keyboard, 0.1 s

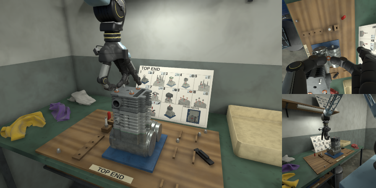R -98 196 598, 1 100 3, 60 -3 80, 8, tips 0 -18 158, 30 95 176, 0 14 160, -30 108 170. Base. Camera 442, 0 35 94, 100 1 0

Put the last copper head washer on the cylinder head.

> d8 r17 s13 e1 x8
